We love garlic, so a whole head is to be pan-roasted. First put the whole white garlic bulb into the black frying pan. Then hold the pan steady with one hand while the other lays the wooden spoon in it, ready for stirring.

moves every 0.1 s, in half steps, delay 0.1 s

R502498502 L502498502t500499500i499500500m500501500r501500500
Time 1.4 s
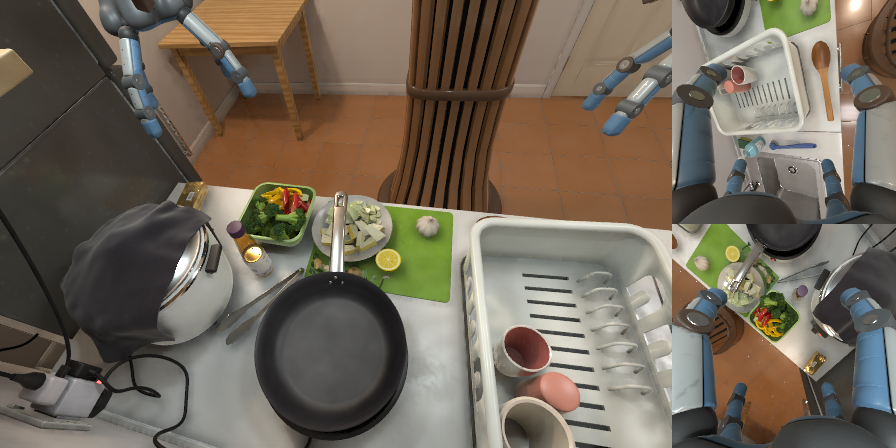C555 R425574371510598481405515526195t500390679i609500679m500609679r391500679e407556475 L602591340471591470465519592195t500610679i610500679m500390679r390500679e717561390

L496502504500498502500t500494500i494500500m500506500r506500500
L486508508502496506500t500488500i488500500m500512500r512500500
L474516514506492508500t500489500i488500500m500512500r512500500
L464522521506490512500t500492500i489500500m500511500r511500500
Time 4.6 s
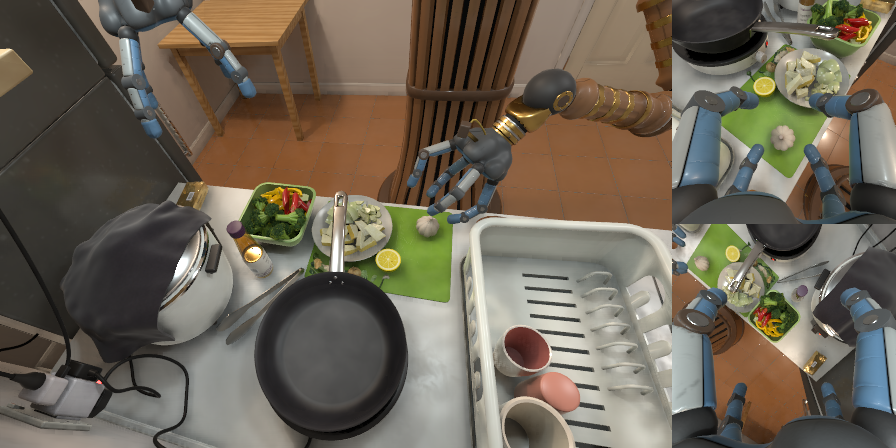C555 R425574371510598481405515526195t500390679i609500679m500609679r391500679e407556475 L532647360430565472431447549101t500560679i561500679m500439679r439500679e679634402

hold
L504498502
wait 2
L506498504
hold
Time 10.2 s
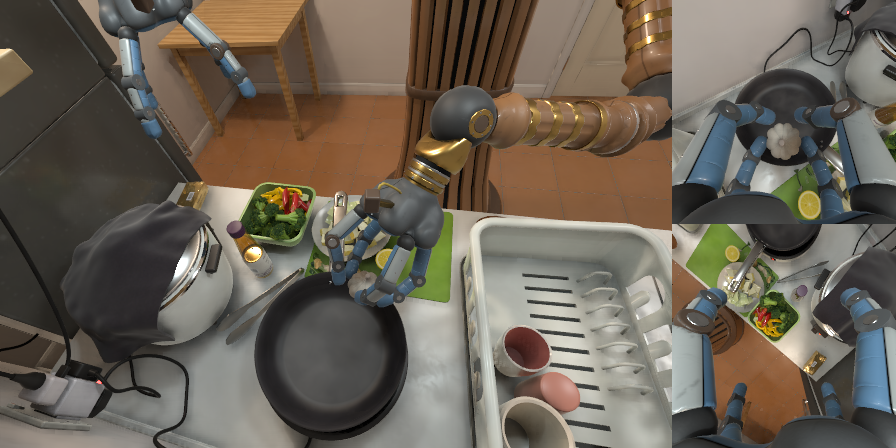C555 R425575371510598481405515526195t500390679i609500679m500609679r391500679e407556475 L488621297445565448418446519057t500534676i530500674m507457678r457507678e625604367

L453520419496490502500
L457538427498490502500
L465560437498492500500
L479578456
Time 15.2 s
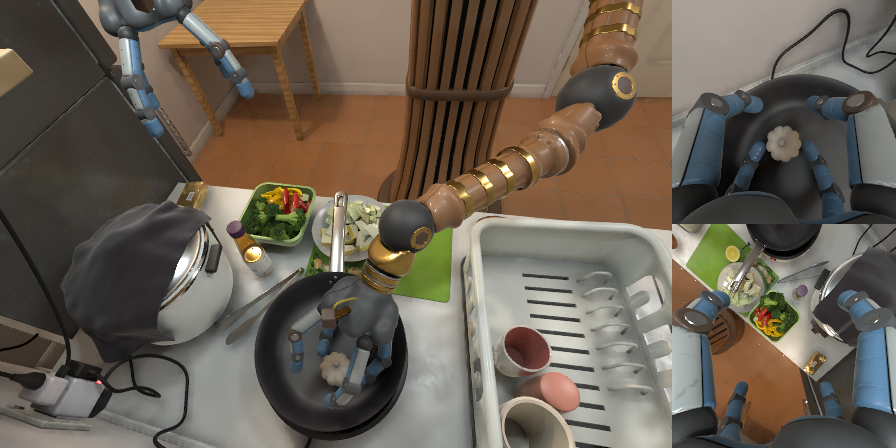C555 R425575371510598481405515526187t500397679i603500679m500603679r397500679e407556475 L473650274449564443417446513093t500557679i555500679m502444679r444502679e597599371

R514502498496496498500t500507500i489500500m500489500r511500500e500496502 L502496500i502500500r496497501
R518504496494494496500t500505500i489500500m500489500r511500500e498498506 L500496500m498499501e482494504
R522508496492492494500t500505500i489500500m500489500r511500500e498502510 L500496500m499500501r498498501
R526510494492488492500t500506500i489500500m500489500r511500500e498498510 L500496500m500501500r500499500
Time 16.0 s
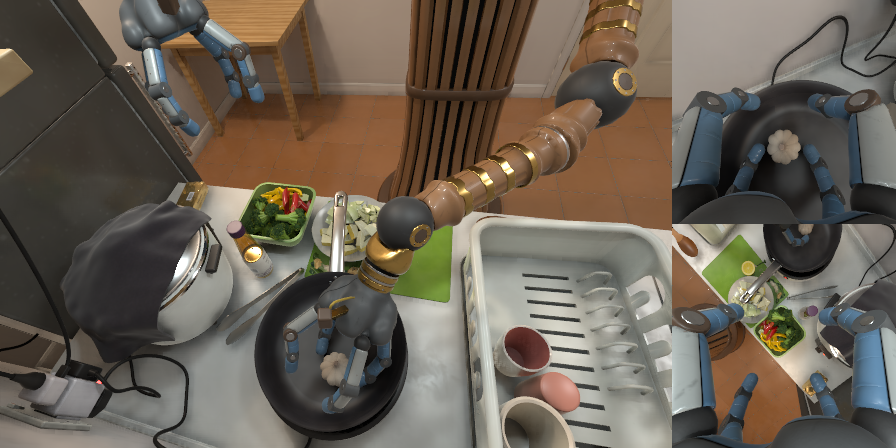C555 R434579367521594474404524512139t500417679i575500679m500575679r425500679e407555480 L473645273449564443417446513098t500559679i558500679m500441679r440499679e597597371

R534514491490486490500t500509500i488500500m500488500r512500500 L520414524
R534510489488488492500t500509500i488500500m500488500r512500500 L531400529
R532512489488488492500t500509500i488500500m500488500r512500500 L543410539
R532514489490486492500t500511500i487500500m500487500r513500500 L561432549500508500500
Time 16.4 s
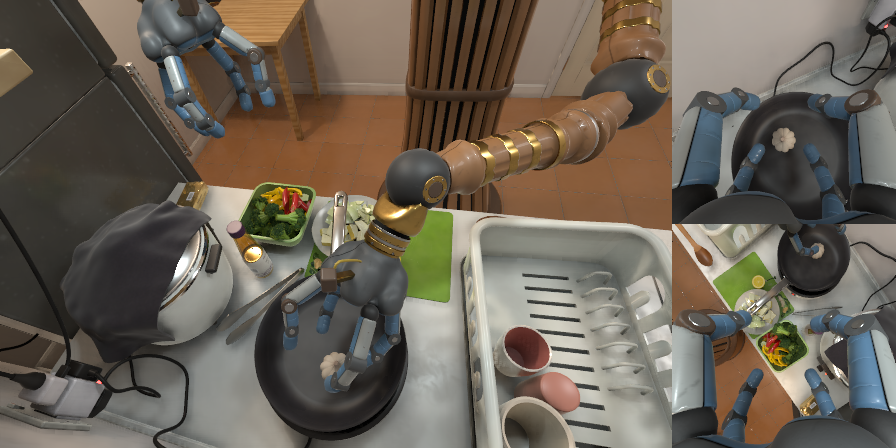C555 R441582364529590468405531499113t500429679i561500679m500561679r439500679e407563480 L478627278449564442417446513098t500559679i558500679m500441679r441500679e605595367

R532514489490486492500t500512500i487500500m500487500r513500500 L575456559502516500500t500497500i497500500m500503500r503500500
R534514489490488492500t500512500i489500500m500489500r511500500 L585478563502518498500t500491500i491500500m500508500r509500500
R534512489488488490500t500513500 L587490564502516498500t500488500i487500500m500512500r513500500
R532512491488486490500t500513499 L589500566502516500500t500488500i487500500m500512500r513500500
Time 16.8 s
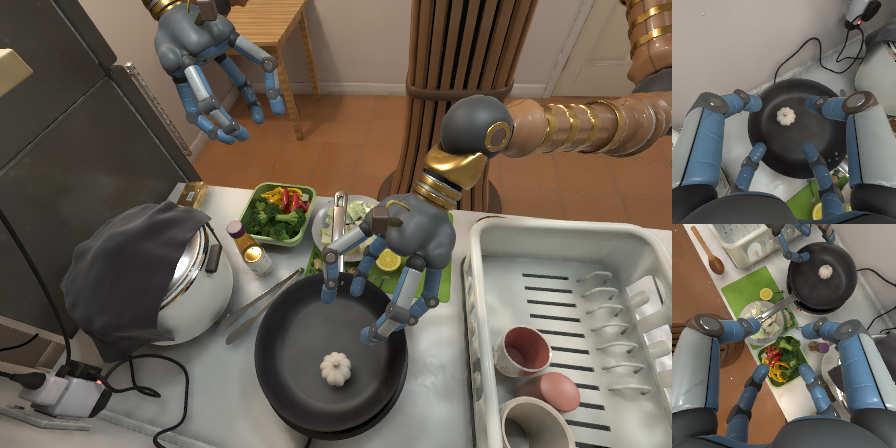C555 R448585361538585465408536487083t500444679i546500679m500546679r454500679e408571479 L494618291444564447418447522086t500552679i553500679m500446679r447500679e624600365

R530514491490486492500t500503499i495500498m500495498r505500498 L589502566502518500500t500489500i488500500m500512500r512500500
R532514489490486492500t500509497i485500495m500485495r515500495 L587504564502520498500t500495500i494500500m500505500r506500500e586536526
R532514489490488492500t500504500i501500500m500501500r499500500 L589504564504518498500t500496500i496500500m500505500r505500500e583534531
R530514489490488492500t500506499i495500499m500495499r505500499 L589504564504518498500t500497499i495500498m500504499r505500498e583530533
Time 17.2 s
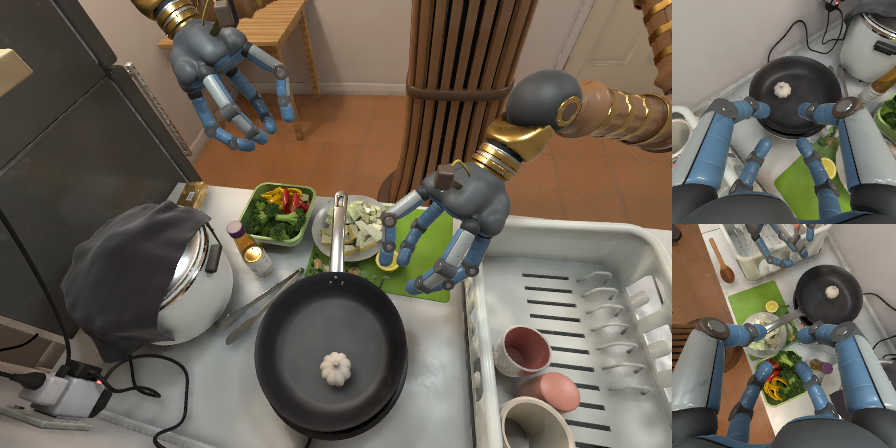C555 R454588359547580462412540475061t500455677i536500676m500536676r464500676e410579477 L512618305438564455422447532063t500541679i541500679m500458679r459500679e646609370

R530516491488486492500t500500501i507500502m500507502r493500502 L589502564502518498500t500494498i491500497m500508497r509500497
R528518492488486492500t500499501 L589504566502518498500t500499500i499500500m500501500r502500500
R524518492490488492500 L589504566504520498500t500501501i503500501r497500501
R522520494490488492500i503500501m500503501r497500501 L589502564504520498500
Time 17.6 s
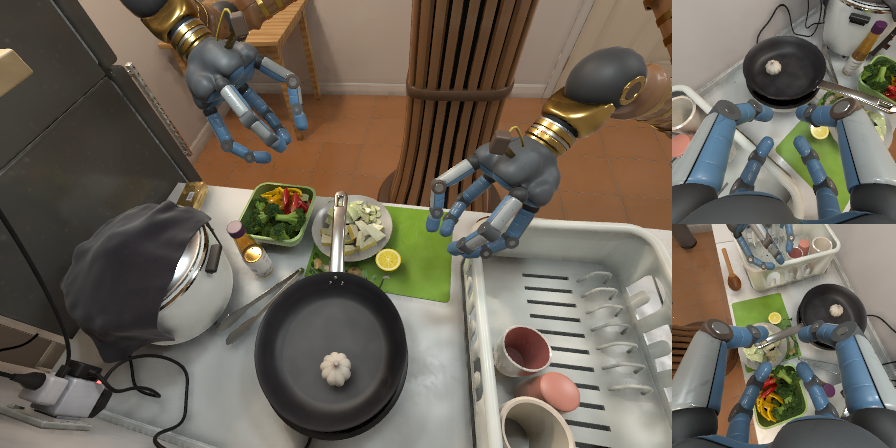C555 R461592356556573461418543462066t500456678i542500678m500542678r458500678e413588476 L531619319433565463426447541055t500537678i536500678m500463678r465500678e665616378

R522522494490486492500 L589502564502518498500
R522524494490488492500 L587504566502518498500
R522528494492490492500 L587504566504520498500
R522536494496494496500 L589502564504520498500e565516563
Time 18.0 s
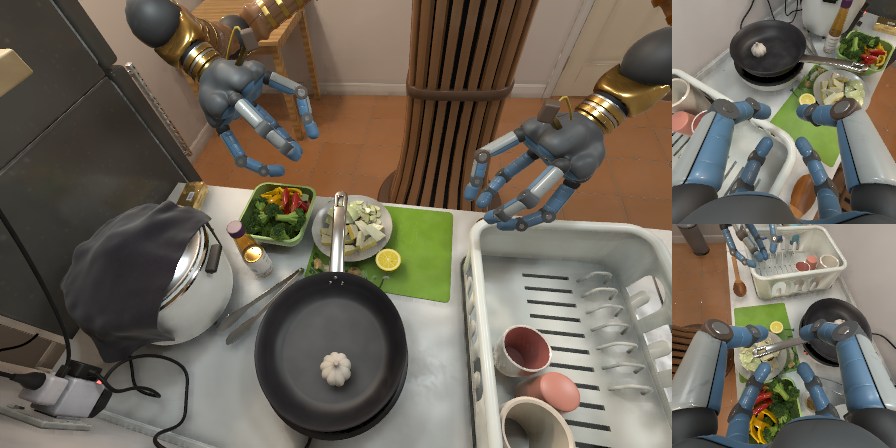C555 R465597354564567461424544452068t500456679i544500679m500544679r456500679e416596475 L550620333430565472431448551057t500538679i539500679m500461679r461500679e682621390

R520546494 L589502564502518500500e561516567
R518550496 L589504566502518498500e561510567
R512552498 L589506566504518498500
R506552500 L589512560504520498500
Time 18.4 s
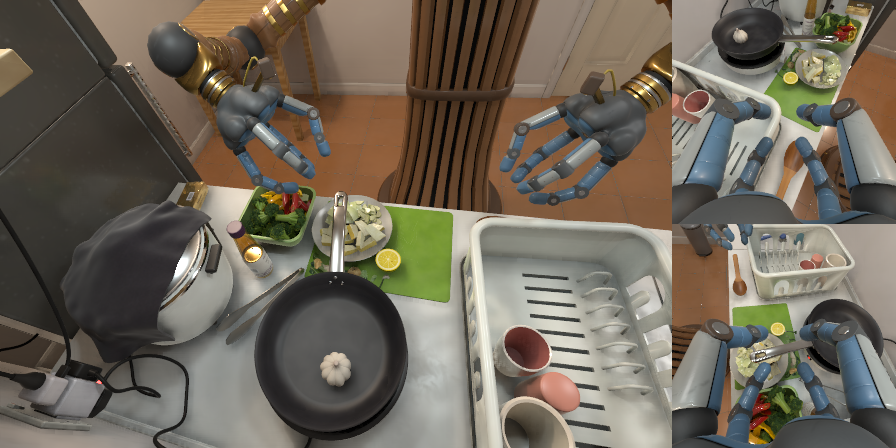C555 R469608353565566462426545450068t500456679i544500679m500544679r456500679e420603475 L569620347427566481438448559057t500538679i539500679m500461679r461500679e696625406

R502552502 L587522554502522498500
R502552502 L583544541502524498500
R502552502 L574566525504526498500e521516564
R500552502 L556586505504524498500
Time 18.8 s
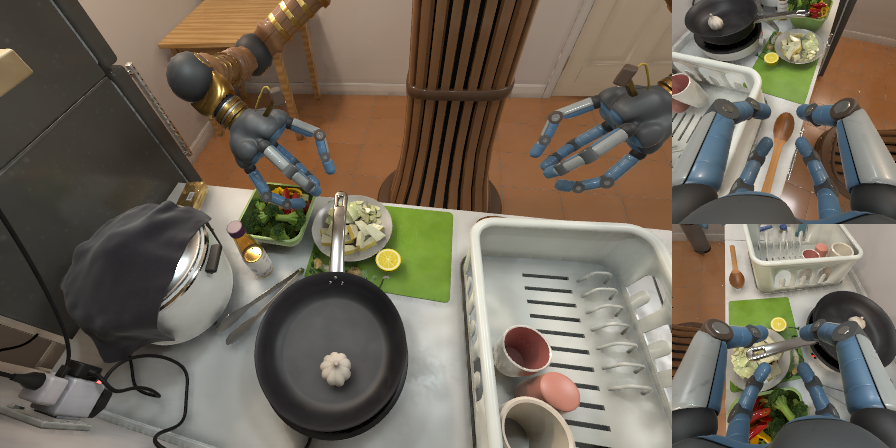C555 R469619353565566462426545450068t500456679i544500679m500544679r456500679e423610477 L587628358425566493448448568057t500538679i539500679m500461679r461500679e707628424

R500546500 L538594489502522498500
R500540500 L526590484502518498500
R500534502 L518580486502512498500
R500526504 L512568488
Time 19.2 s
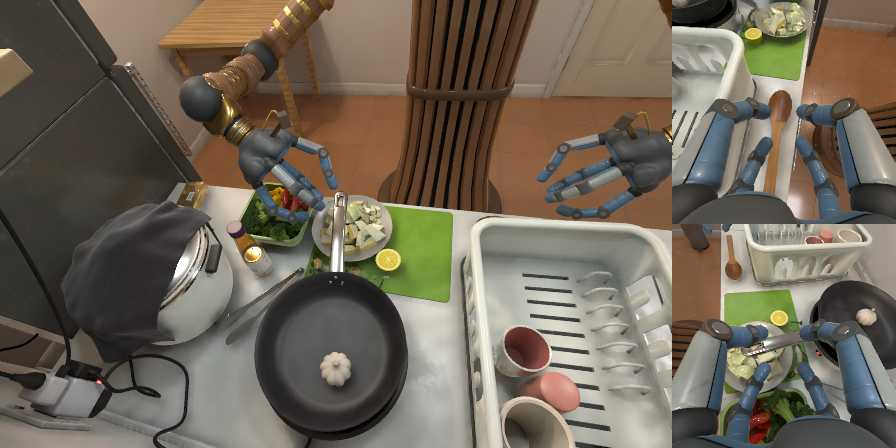C555 R469630352565566462426545450068t500456679i544500679m500544679r456500679e426615479 L595647356425566505458447574057t500538679i539500679m500461679r461500679e707631432

R502522504 L506558490500502498500e486514504
R502516502 L504542494e486512500
R500510502 L502528496e490508498
R500504502 L500514498
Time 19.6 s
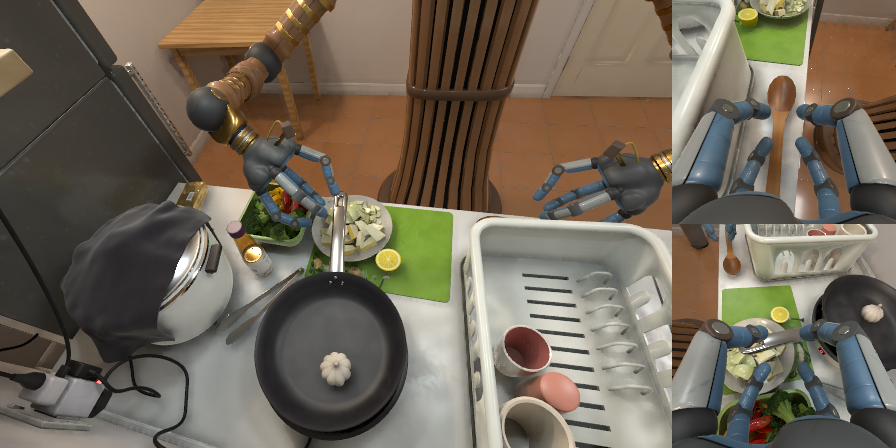C555 R469634353565566462426544450068t500456679i544500679m500544679r456500679e427617480 L596659354426567507459447575057t500538679i539500679m500461679r461500679e705634434

hold
hold
hold
hold
hold
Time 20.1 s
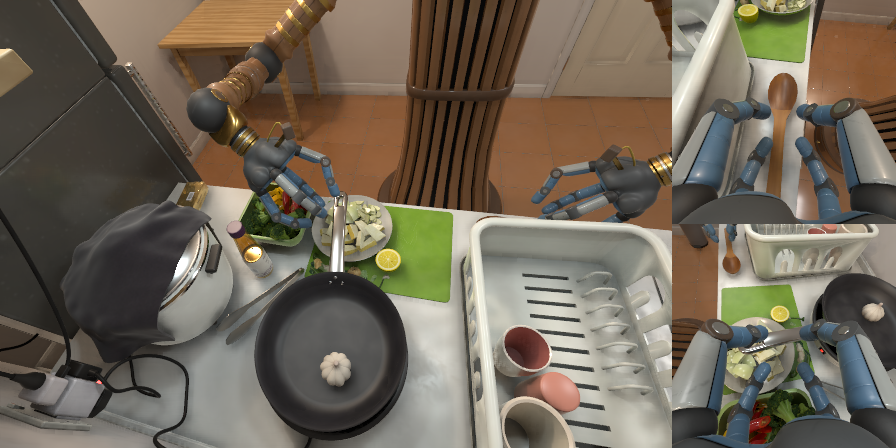C555 R469635353565566462426544450068t500456679i544500679m500544679r456500679e428618480 L596660353426567506459448575057t500538679i539500679m500461679r461500679e704635434

R502496504 L500498502
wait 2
L500500500
hold
R502500500 L500502500
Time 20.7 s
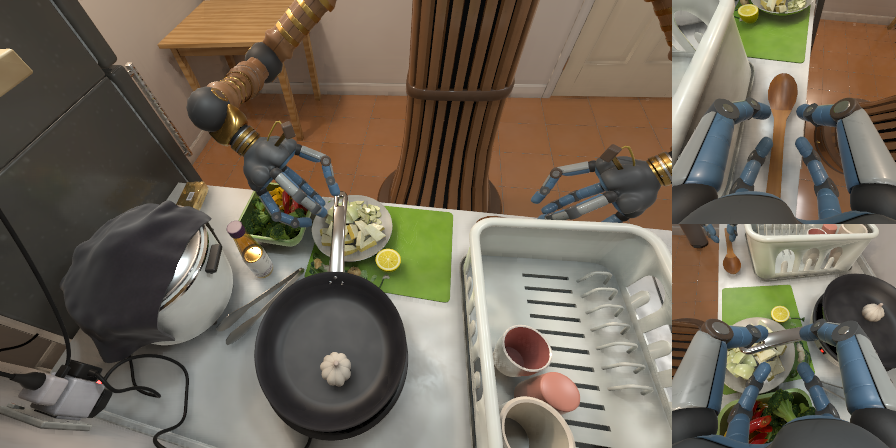C555 R469635353565566462426544450068t500456679i544500679m500544679r456500679e428618480 L595660353426567506459448575057t500538679i539500679m500461679r461500679e704635433

R510510494 L498512496
R520522488 L498524490
R526528484498500500500 L498528490
R526526484t500503500i497500500m500497500r503500500 L498524494
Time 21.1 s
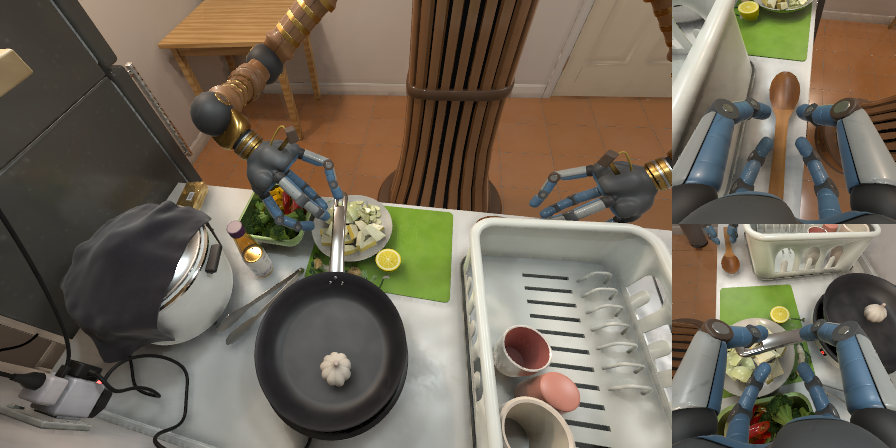C555 R471637351565566462426544450068t500456679i544500679m500544679r456500679e428619479 L595663352426567507459447575057t500538679i539500679m500461679r461500679e703635433

R524522488t500508500i491500500m500491500r509500500 L500520498
R522518492t500512500i488500500m500488500r512500500 L502518498t500497500i498500500m500502500r502500500
R518516494500500500500t500512500i487500500m500487500r513500500 L502512500t500491500i492500500m500508500r508500500
R516514494t500512500i487500500m500487500r513500500 L502508502t500488500i489500500m499510501r511499501
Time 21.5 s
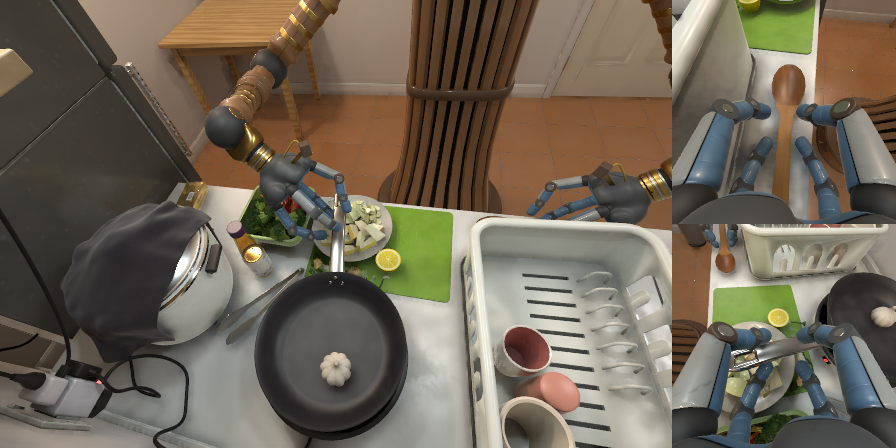C555 R476643348565566462426544450053t500464679i536500679m500536679r464500679e431621476 L595668350426567507459447575055t500537679i538500679m501463678r462501678e702636433

R510508496t500512500i487500500m500487500r513500500 L502506502t500488500i488500500m499510501r510498501
Rt500504500i490500499m500498499r510500499 L504504500t500487500i488500500m499511501r511498501
Rt500502497i497500497m502495496r503500497 L504502502t500494500i488500500m499499500r500498500
Rt500503496i496500495m502491494r504500495 L502502502t500495500i494500500
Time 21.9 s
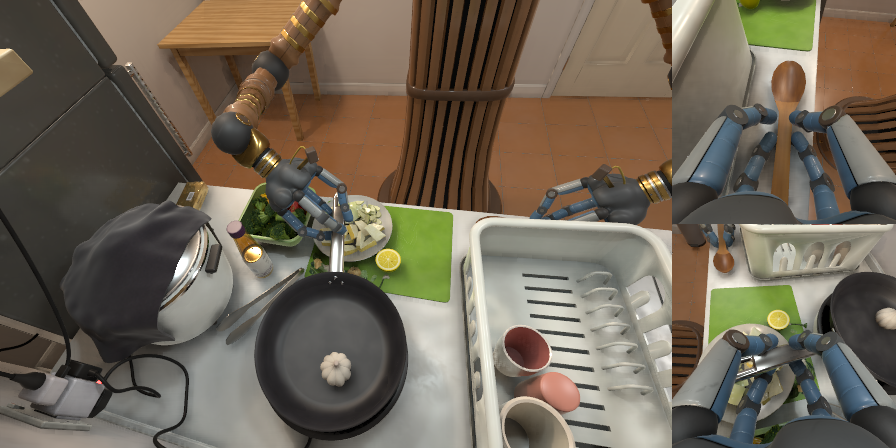C555 R478645347565566462426544450031t500475680i522500680m498526681r479500679e432622475 L595669350426567507459447575028t500522679i525500679m502474680r474503680e702636433

Ri497500496m502491495 L502502502t500499499i499500499m497504498r504497498
Rt500504499i496501498m502490496r504500498 Lt500496498i496500497m497509498r509497498
Lt500494497i493500496m497513496r513497496
Li493500496
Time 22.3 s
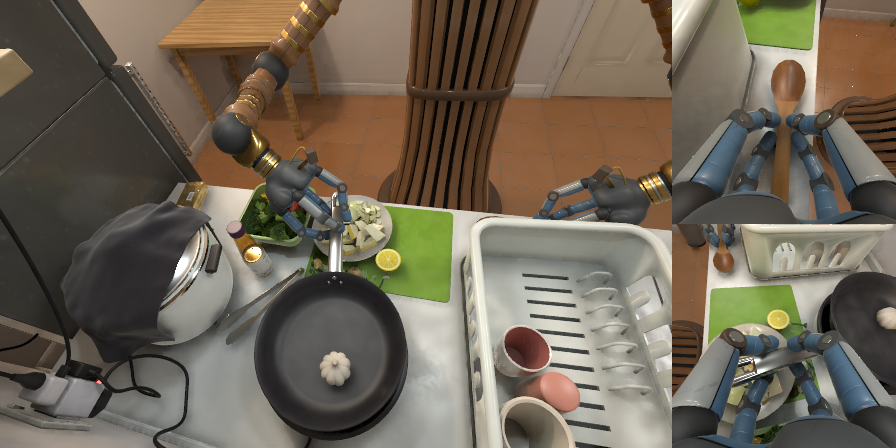C555 R478645347565566462426544450028t500477677i521499676m497524678r482500675e432622475 L595669350426567506459448575022t500517678i519500678m503475679r475503679e702636434

Rm504492497 Lr511496495
Rt500503499m505492497r503499499
Li499500500
Ri496502499
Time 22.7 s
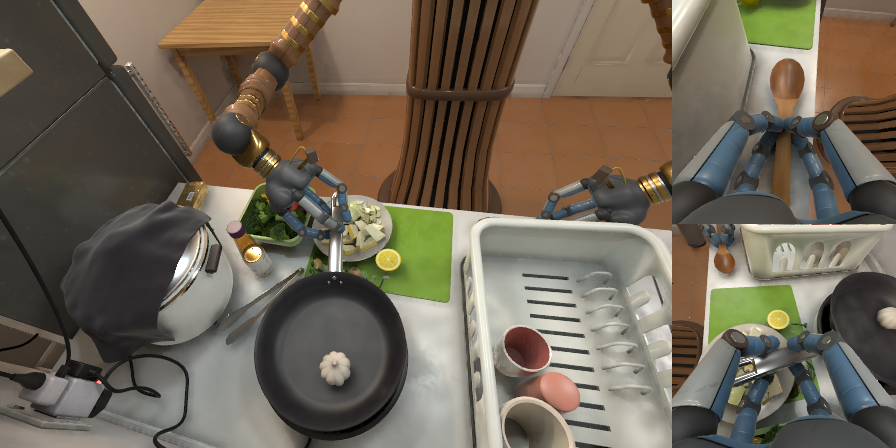C555 R478645347565566462426545450027t500477678i520499676m497523678r483500675e432622475 L595670350426567506459448575015t500512676i513500675m505478678r478506679e702637434

Rr504499498 L502496502i499500499m495510495
Rm506492496 L500480506t500499499i498500499r511494495
L498462510e502496496
L490448514
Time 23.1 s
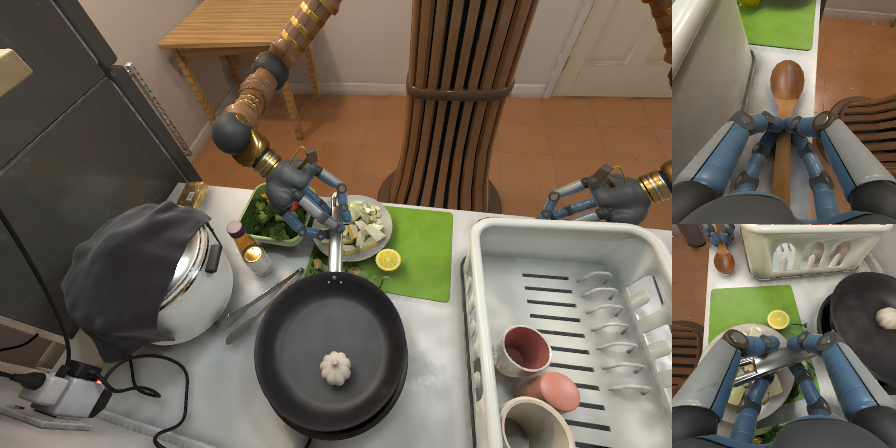C555 R478645347565565462426545450026t500478678i520499677m497523679r483500675e432622475 L595668351426567506459447574014t500512676i513500675m506478678r478506679e703636434

Rr504499498 L476440516
L458428517
Ri497502499 L442416519
Rm507492497 L436412519e487484442
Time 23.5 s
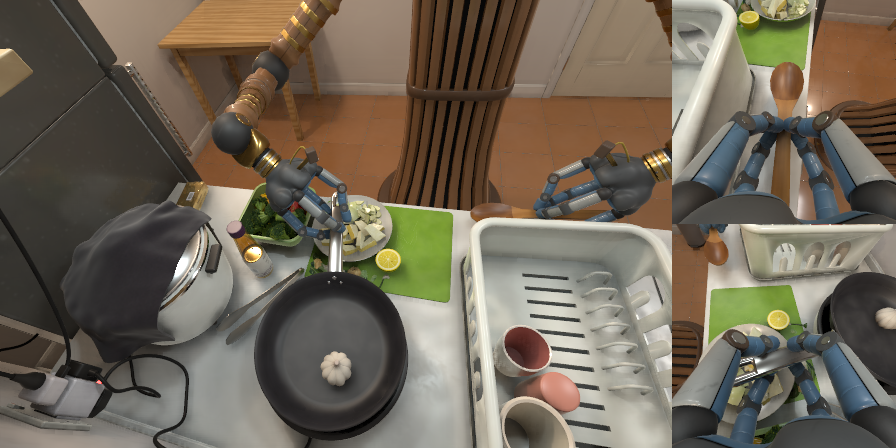C555 R478645347565565462426545450026t500478678i520499677m497523679r483500675e432622475 L590655354426567506459448574014t500512676i512499675m506478678r479506679e704633429

L434412517e481484436
Rm507492496 L430416509
L424424499500498502500
L416440481500494500500
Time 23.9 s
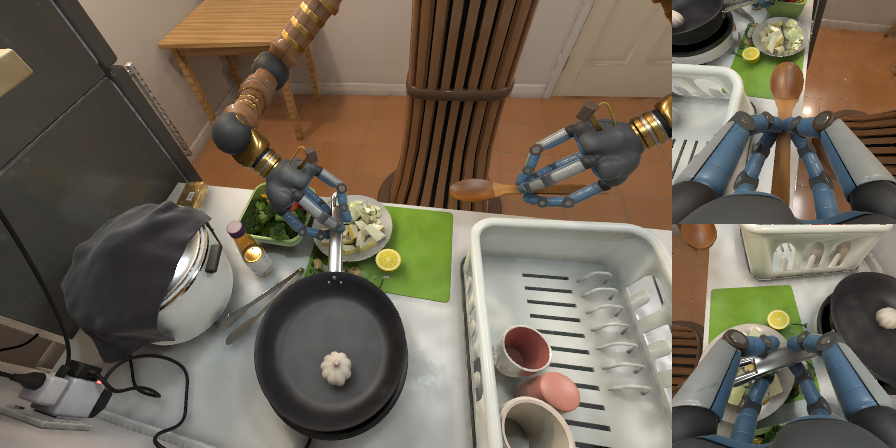C555 R478645347565565462426545450026t500478678i520499677m497523679r484500675e432622475 L575636357427568506458448574014t500512676i512499675m506478678r479506679e700628415

L409454466500492498500
L409472452502490496500
L413488440502488494500
L417498433500486494500e425470427
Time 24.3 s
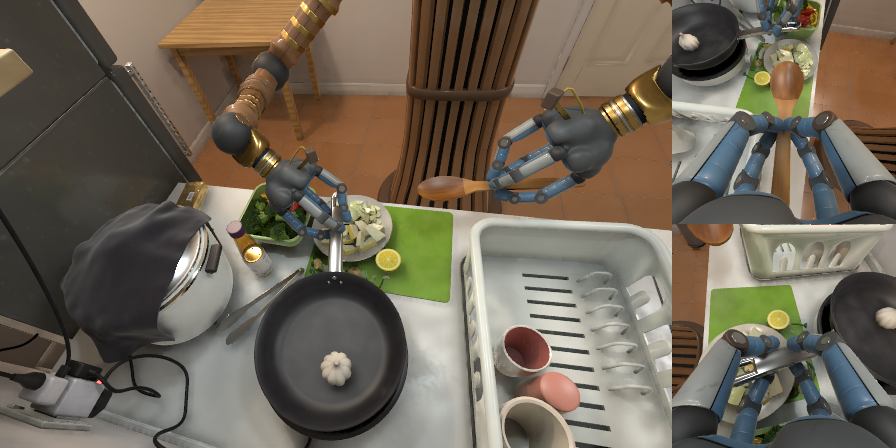C555 R478645347565565462426545450026t500478678i520499677m497523679r484500675e432622475 L556626350429570504453448571014t500512676i512499675m506478678r479506679e690619393

L417500433500486496500
L417502431500488496500
Ri496503498m508492496 L419502429500488494500
L419502431500486494500
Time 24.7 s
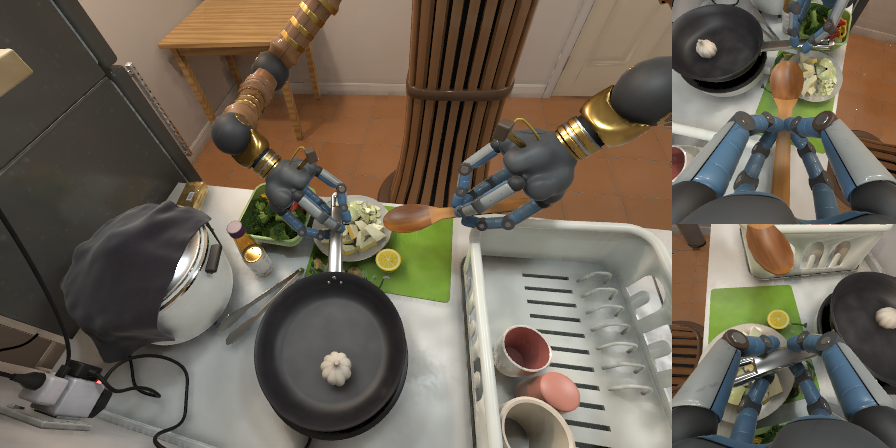C555 R478645347565565462426545450026t500478678i520499677m497523679r484500675e432622476 L537626335432574499445450566014t500512676i512499675m506478678r479506679e673610378

L419502431500486494500
L419502429500488494500
L419502429500488496500
L419502429498486496500
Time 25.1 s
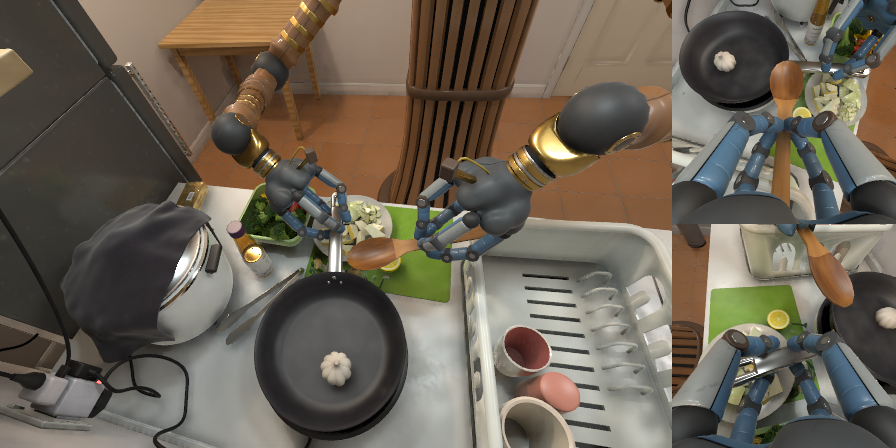C555 R478645347565565462426545450026t500478678i520499677m497523679r484500675e432622476 L518627320437578496437452560014t500512676i512499675m506478678r479506679e653600366

L421502429498486494500
L421504431500488494500e388458482
L421510431500488494500e382460492
L425524435498488494500e380464500
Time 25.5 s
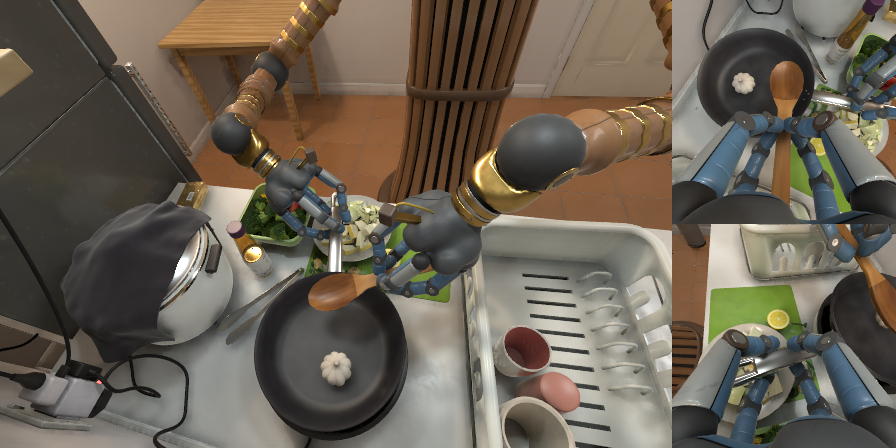C555 R478645347565565462426545450026t500478678i520499677m497523679r484500675e432622476 L499627304441580492430454554014t500512676i512499675m506478678r479506679e630590360

L433536441498488494500
L453556457
L474568474
L492566486496496500500
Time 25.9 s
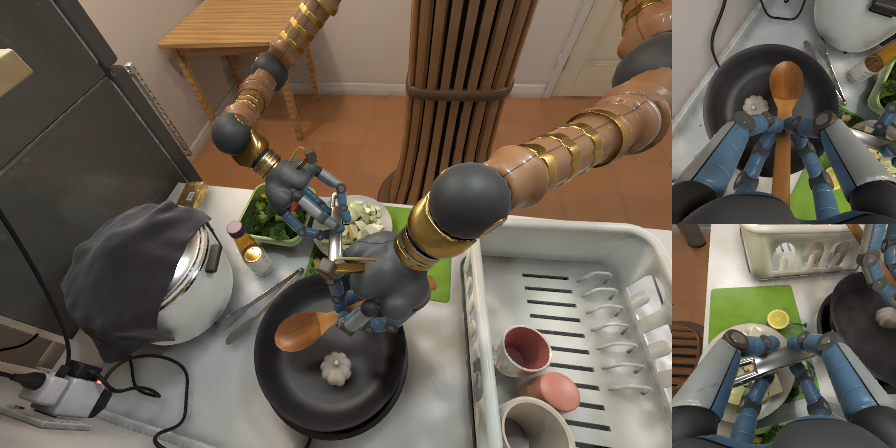C555 R478645347565565462426545450026t500478678i520499677m497523679r484500675e432622476 L483635293445583489425456549014t500512676i512499675m506478678r479506678e607583362

L500550492
L504536496
L506526500
L504514502
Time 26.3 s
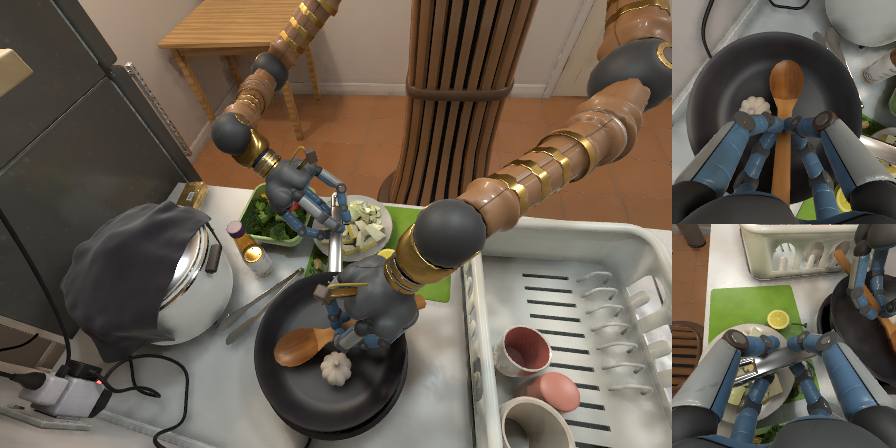C555 R478645347565565462426545450026t500478678i520499677m497523679r484500675e432622476 L480646290445583488424457549014t500512676i512499675m506478678r479506678e602586364

hold
hold
hold
L504500502
hold
hold
hold
hold
Rt500502499m507492496
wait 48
Lm496510496r510496495
Lt500503501i503500500m496506497r506496496
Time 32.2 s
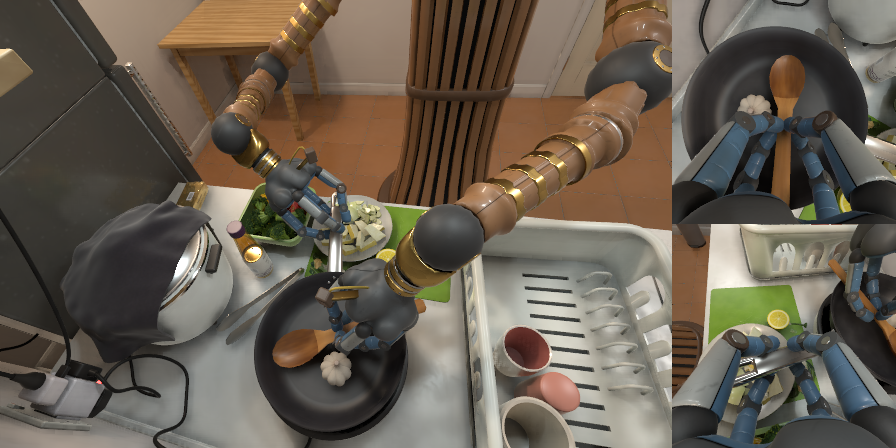C555 R478645347565565462426545450026t500478678i520500677m497523679r484500675e432622476 L480648290445583487424457549013t500512676i512500675m506479678r479506678e602587365

Lt500514503i513500503m496495500r495496499
Lt500518502i522500504m496485501r485496501
Lt500521502i521500504m496484502r484496502
Lm496487501r487495501
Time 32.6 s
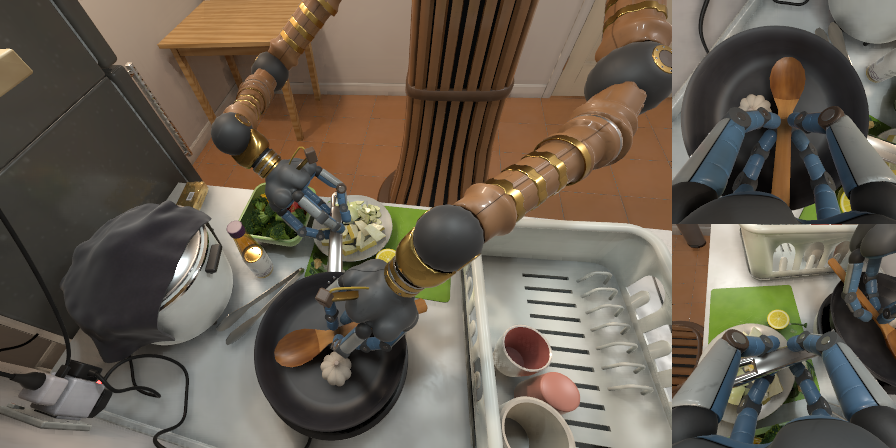C555 R478645347565565462426545450026t500478678i520500677m497523679r484500675e432622476 L480649290445583487424457549031t500524678i524500677m504474678r474504678e602587365

Lm497494500r494497500
Lm498498500r498498500
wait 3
L502496502
hold
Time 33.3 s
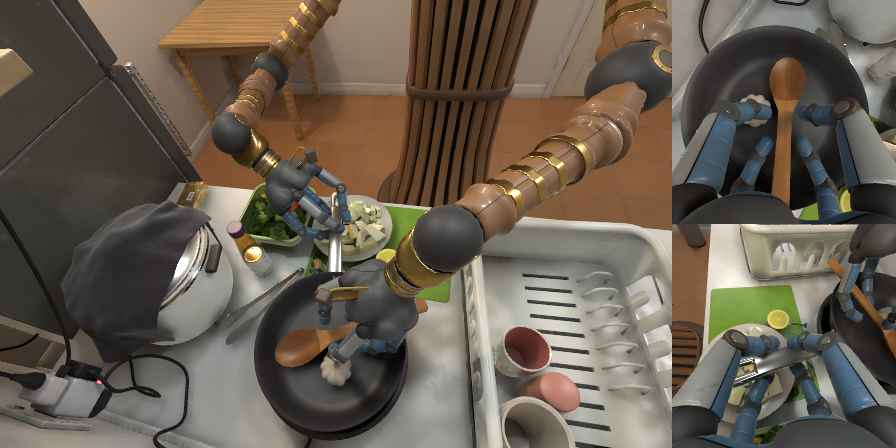C555 R478645347565565462426545450026t500478678i520500677m497523679r484500675e432622476 L480649290445583487424457549057t500538679i537500679m500462679r462500679e602587365

L502496504
L502496504
L502496502
L500494502
hold
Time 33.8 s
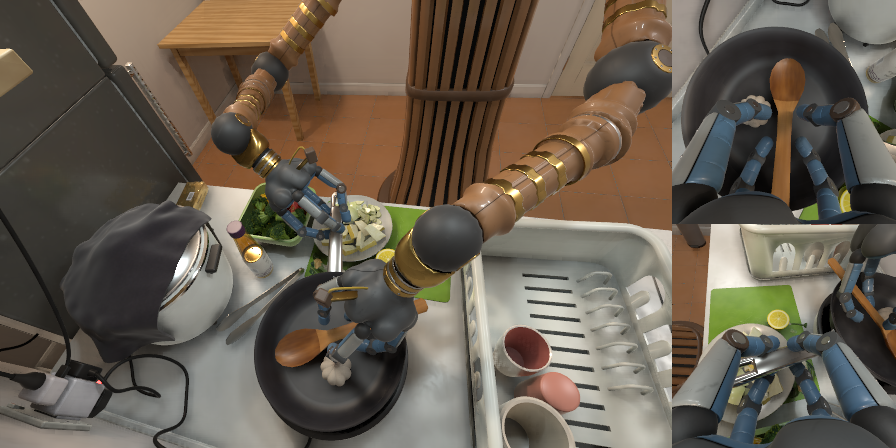C555 R478645347565565462426545450026t500478678i520500677m497523679r484500675e432622476 L480648290445583487424457549057t500538679i537500679m500462679r462500679e601587365

L500494502
L500494502
Rm504492496r503499498 L500494502
Rt500501500i498501499m503497499r501500499 L500494502
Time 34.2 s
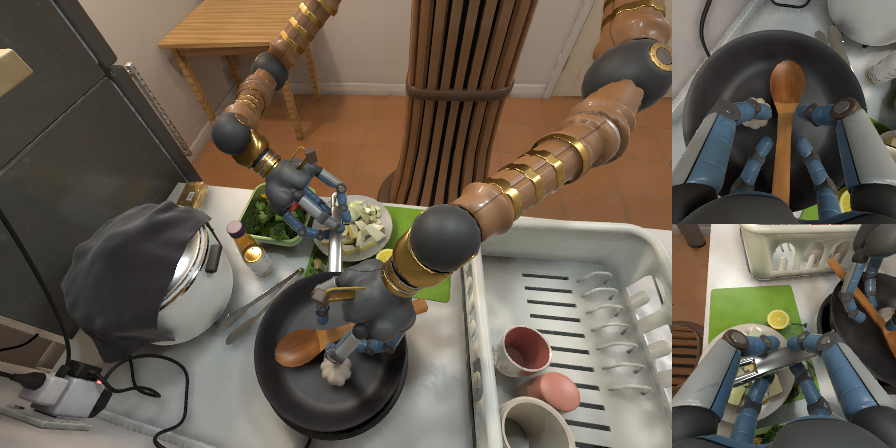C555 R478645347565565462426545450026t500478678i520500677m497523679r484500675e432622476 L479648290445583487424457549057t500538679i537500679m500462679r462500679e600586365

Rt500499500i501500500m500501500r499500500 L500494502
L504484504
Rt500498500i502500500m501502500r499500500 L508468504
Rt500498500i503500500m501502500r498500500 L514446506
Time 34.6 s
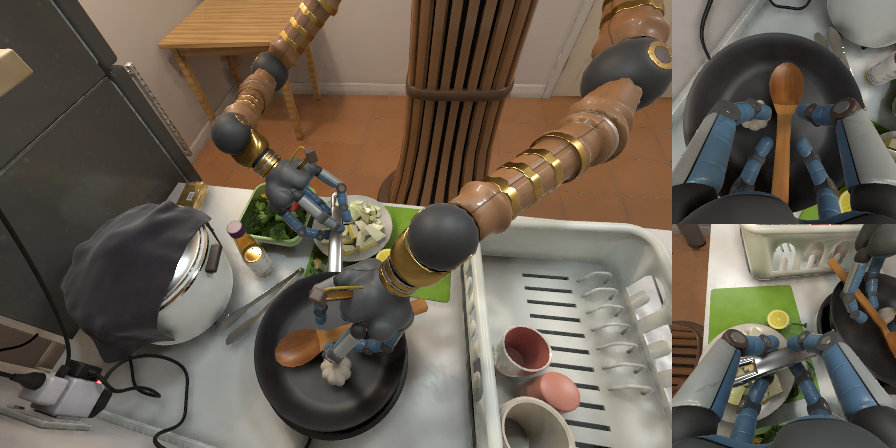C555 R478645347565565462426545450029t500477678i521500677m496525679r482501676e432622476 L479646290445583487424457549057t500538679i537500679m500462679r462500679e600586365

Rt500496500i505500500m501504500r496500500 L520432510t500501500i502500500
Rt500490500i512500501m503510499r487499501 L532428515498500502500t500506500i507500500m500494500r494500500
Rt500485501i517500502m504517499r481499503 L546432523494498506500t500512500i512500500m500488500r488500500
Rt500482501i519500502m504521499r477500503 L559440529490496508500t500515500i516500500m500484500r484500500e588524490
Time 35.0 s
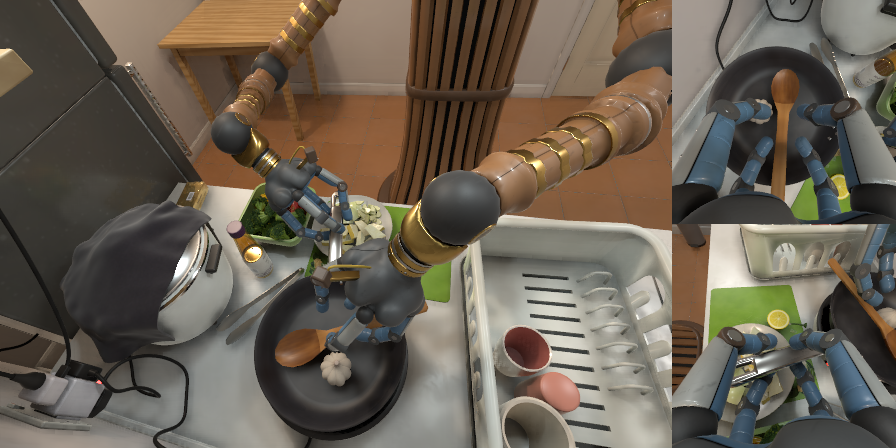C555 R478645347565565462426544450039t500471678i527500677m497530679r477500676e432622476 L483633291445582486424457549060t500540679i540500679m500461679r461500679e608582361

Rt500482501i519500501m501518501r478500502 L565448535490494510500t500515500i516500500m500484500r484500500
Rt500489500i514500500 L565452539490494510500
Rm499504501 L565454539490494510500
R492490506m500501500 L563456537490496510500
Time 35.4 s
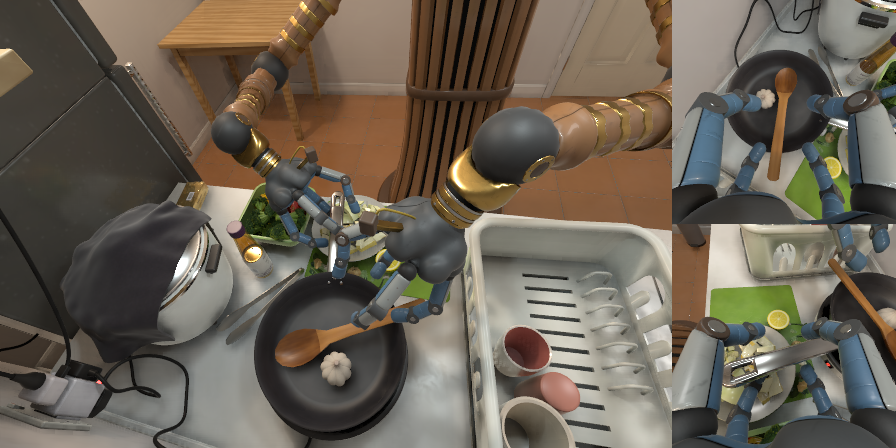C555 R478645347565566462426544450083t500449679i549500679m500551679r451500679e432622476 L496621298440577477425456549096t500558679i557500679m500442679r442500679e630588360

R480476514t500499500 L561460535490496510500
R466460525r499500500 L555464533492496508500
R459446531 L546468527494496506500
R463436537e480478514 L534476521496498504500
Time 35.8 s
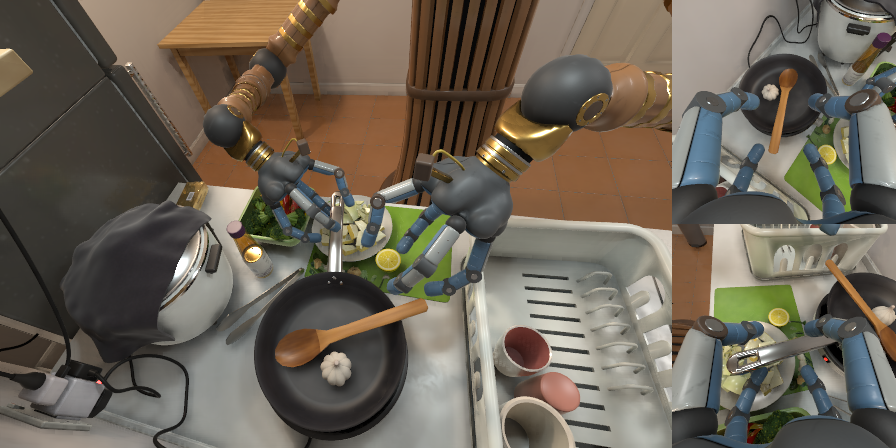C555 R474640349565566462426544450085t500448679i552500679m500552679r448500679e430620478 L508612305436570468426454550099t500559679i559500679m500441679r441500679e647593362

R475432540 L524484514496498504500
R489434538 L514490508
R495442534
R498456526 L504498502
